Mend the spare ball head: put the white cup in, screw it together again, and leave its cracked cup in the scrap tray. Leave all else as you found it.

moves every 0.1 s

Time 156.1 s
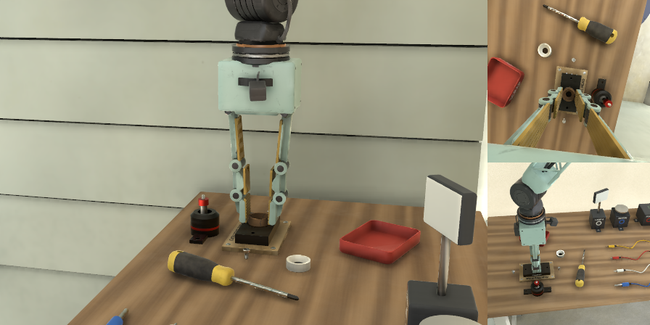C514 R508581495500600500402500521035e454409438

R510486498500493500500
R520485496500489500500
R530487493500486500500
R541493491500484500500
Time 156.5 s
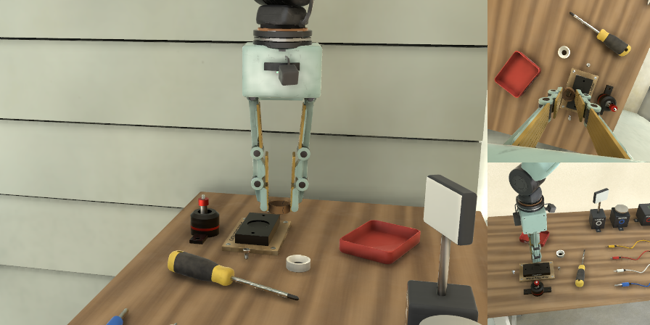C514 R518575493499600500400499503035e456408435

R548498489500483500500
R553501488500482499500
R554501488500482498500
R551501489500483498500
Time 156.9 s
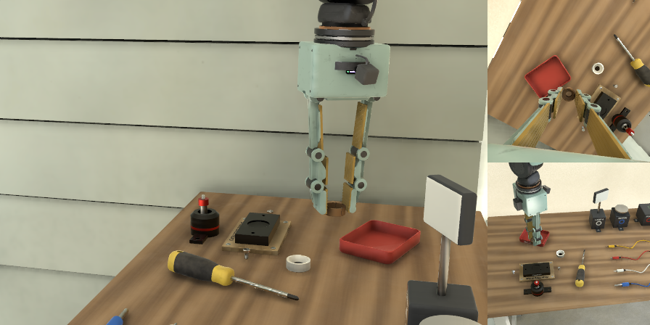C514 R540575488498600499403498476035e468416431

R547503490500483498500
R539506491501485498500
R529507494501487498500
R516507497500491498500
